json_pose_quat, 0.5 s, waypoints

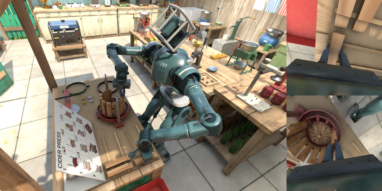R 386 1 189, 2 6 -100, -87 50 1, 9. L 406 401 31, 0 1 -100, -1 -100 -1, 29. Base. Camera 621 760 846, -36 -68 -64, -90 43 5
{"right": {"position": [0.386, 0.001, 0.189], "rotation": [0.025, -0.500, 0.865, 0.021], "gripper": 0.009}, "left": {"position": [0.406, 0.401, 0.031], "rotation": [0.003, -1.000, 0.006, 0.000], "gripper": 0.029}, "base": [0.000, 0.000, 0.000]}

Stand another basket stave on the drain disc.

{"right": {"position": [0.386, 0.001, 0.178], "rotation": [0.026, -0.500, 0.865, 0.021], "gripper": 0.000}, "left": {"position": [0.406, 0.393, 0.064], "rotation": [-0.009, -1.000, -0.024, 0.011], "gripper": 0.020}}
